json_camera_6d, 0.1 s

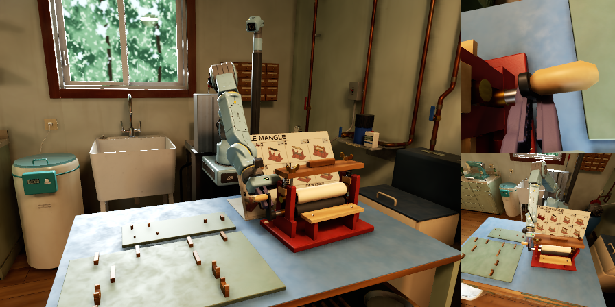R 103 145 850, 34 74 -58, -91 10 -41, 6. Base. Camera 454, 1 -97 -23
{"arm": {"position": [0.103, 0.145, 0.850], "rotation": [0.251, -0.667, -0.701, -0.905, 0.095, -0.414], "gripper": 0.006}, "base": [0.000, 0.000, 0.000]}

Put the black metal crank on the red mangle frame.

{"arm": {"position": [0.101, 0.145, 0.849], "rotation": [0.246, -0.668, -0.702, -0.909, 0.093, -0.407], "gripper": 0.016}, "base": [0.000, 0.000, 0.000]}
